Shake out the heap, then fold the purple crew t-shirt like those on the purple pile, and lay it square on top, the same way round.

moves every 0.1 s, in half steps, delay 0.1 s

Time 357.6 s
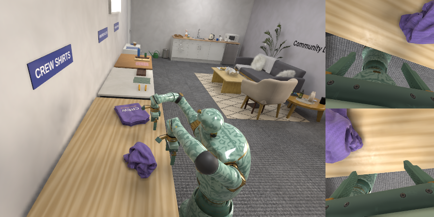C528 R500698553500600501481499598110e549659603 L527688458500600501481499598110e556632390

hold
R497496510501504502500
R493490525500510503500e505512506
R488484538500516503500e507518510 L503498500
R484480546501518504500e507518510 L503498500
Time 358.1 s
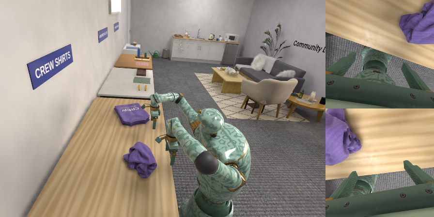C528 R499697556499600501485499599110e549660604 L527688458500600501481499598110e556632390

R481478553502522506500e509514509
R479476560502524506500e509514509
R475472565502526506500e507512507
R475472568502528506500
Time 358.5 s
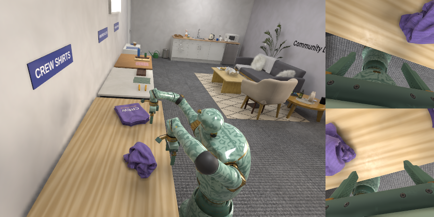C528 R495692568495600502502498600110e551664606 L527688458500600501481499598110e556632390

R474470573503530508500
R473468576503532508500
R473468576503532508500
R473468576503532508500
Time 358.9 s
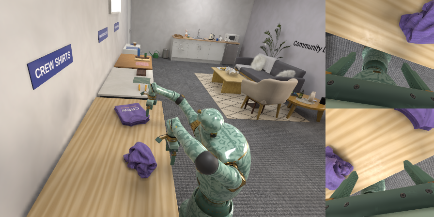C528 R489686584491600504524498597110e553664607 L527688458500600501481499598110e556632390

R472468574504530509500
R472468574504530509500
R474470570503528508500
R476472566503528508500
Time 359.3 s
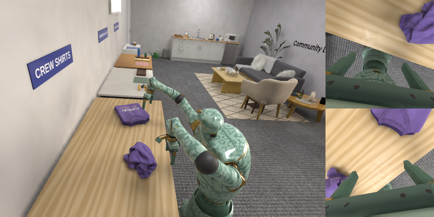C528 R484680600487599508545498589110e552662606 L527688458500600501481499598110e556632390

R477474561503526508500
R478476555502522506500
R481478548502520506500
R485482541504516505500
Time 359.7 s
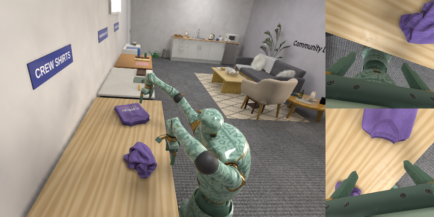C528 R479675613486598511560500580110e549659603 L527688458500600501481499598110e556632390

R490486527502510503500
R495492511
R500498503501502502500
hold
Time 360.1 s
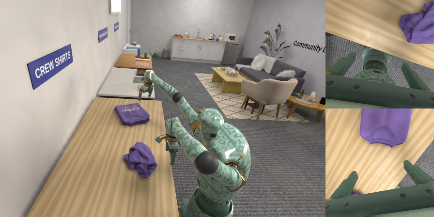C528 R478673618485598513566500576110e547657601 L527688458500600501481499598110e556632390

hold
R502498496501496502500 L498502501500504500500
R504502492501492502500 L494506505500510500500
R505504489501488502500 L490512507500516500500
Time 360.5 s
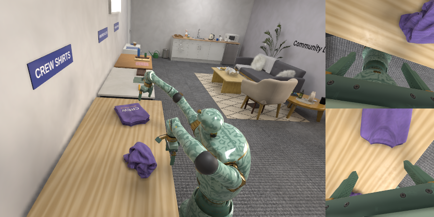C528 R478673617484598514564500576110e547657602 L526688458500600501483499599110e555632390

R505506486498484501500 L489514508500518500497
R506508484498482501500 L486514508500520500500
R504508482500482503500 L484516509500522500497
R506508481501480502500 L484518512500524500500
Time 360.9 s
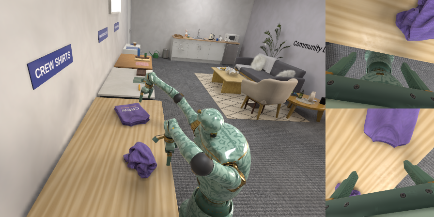C528 R478675614481598512555501583110e549660604 L524692460500600501497499600105e552635391

R508510480501478502500 L484518512500526500500
R506510478500478503500 L484520512500528500500
R506510478500478503500 L482520513501530502497
R508510477500476503500 L479522512501530502500
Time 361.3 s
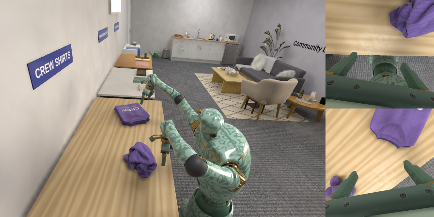C528 R479677610478597509542501591110e552663606 L520696462501600501517499599102e547640394

R510512476498474501500 L479524512498530501500
R509512474498472501500 L478524514498532501500
R507512475500472503500 L476524515500534500495
R509512474501472504500 L476524515500534500500
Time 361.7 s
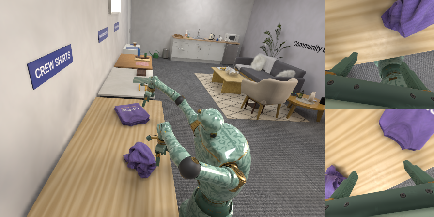C528 R481680605475597504523502597110e554667608 L515701465500600501540499592097e542647397

R510514473500472503500 L478524514500534500500
R510514473500472503500 L477526516500534500500
R510512473500472503500 L477526516500536500496
R510512473500470503500 L476526515501536502500
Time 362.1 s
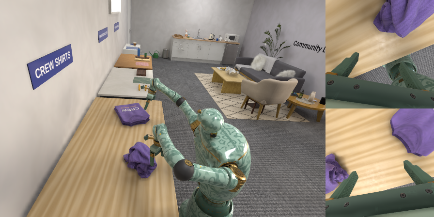C528 R482683599472596499502502600110e556670610 L510707469501600500561499579093e537654400

R510514473500470503500 L476526515501536502500
R510514473500472503500 L476526515500534500500
R509512474500472503500 L477524516498534501497
R509512474500472503500 L478524514498534501500
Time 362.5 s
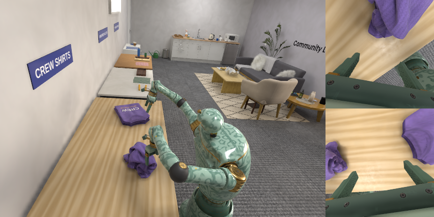C528 R484686593471595493481502598110e558673611 L504712472501600500580499560090e533662404

R509512474500474503500 L478524514500532500500
R509510474500474503500 L478522514501532502500
R510510476500476503500 L481522514501530502496
R511510477500476503500 L482522513500530500500
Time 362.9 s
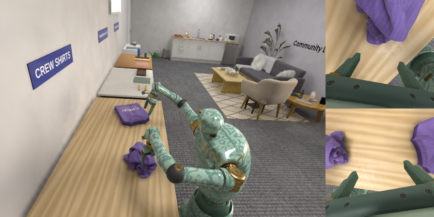C528 R485689588471595487462501592110e559675612 L500717475500600500592500539086e531669409

R509510479500478503500 L482520513500528500500
R508510480500478503500 L481518511500526500500
R508508480501480502500 L483516510498524501500
R507508483501482502500 L484516509500522503500e497528517
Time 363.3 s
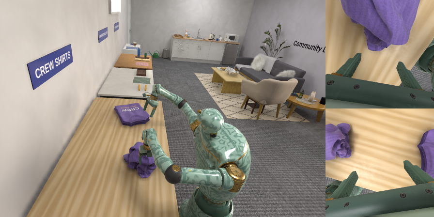C528 R487691583472594482447500585110e561677612 L495722478501600500598499520086e529675413

R508506484498482501500 L487514509501520502497e498528514
R507506485498484501500 L489514508500518500500
R505506486501486502500 L490512507500518500500
R504504492501490502500 L494508505500512500500
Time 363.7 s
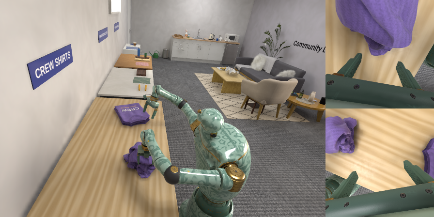C528 R488693580473594479437500578110e561677612 L493725480500600500600500505083e529680417

hold
hold
R502498499
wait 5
L503508500
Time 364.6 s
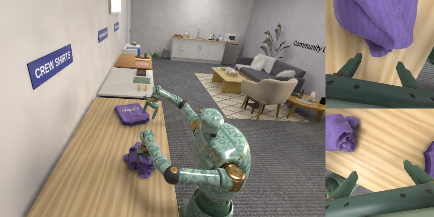C528 R488693579473594478435499576110e561678613 L492726480500600500600500502083e529681418

L501518502
R502498499 L501528502500502500500
L501534502500502500497
L503540500
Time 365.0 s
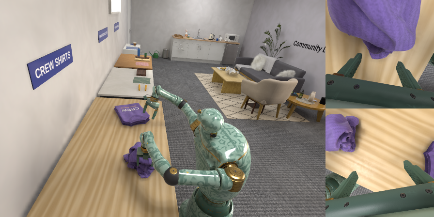C528 R488693579473594478435499576110e561677613 L492730480500600500600500501083e529684418

L501542502
L501542502
L502542503
L503540500
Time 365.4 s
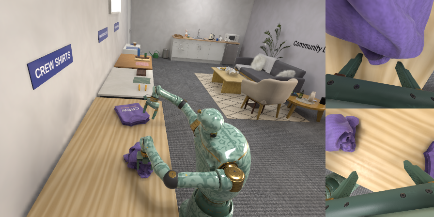C528 R488693579473594478435499576110e561677613 L492740481500600500600500501080e529690418

L501536502
L501530502
L501524502
L503514500
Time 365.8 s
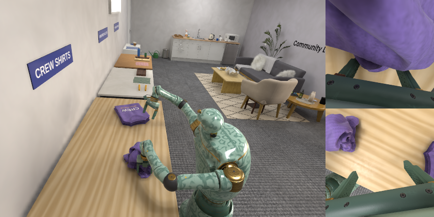C528 R488693579473594478435499576110e561677613 L492747481500600500600500501080e530695419

hold
hold
L500498500500500500490
L500498500500500500490
L500498500500500500490
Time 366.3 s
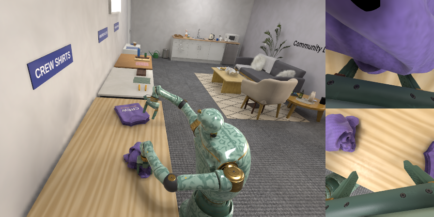C528 R488693579473594478435499576110e561677613 L492748481500600500600500501080e530696419

L502500499500500500490
L502500499500500500490
L502500499500500500490
L500498500500500500490
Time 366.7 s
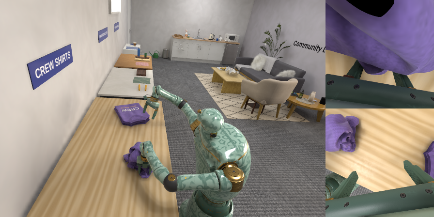C528 R488693579473594478435499576110e561677613 L492748481500600500600500501060e530696419

L501498502500500500490
L501498502501500502490
L502498499501500502490
L502500499500500500490
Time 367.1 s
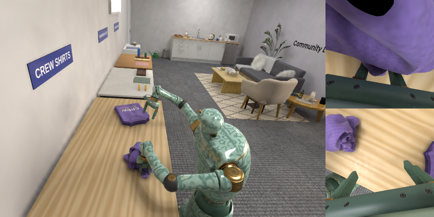C528 R488693579473594478435499576110e561677613 L492748481500600500600500501040e530696419

L500500500500500500490
L500500500500500500490
L502498499500500500490
L502498499500500500490
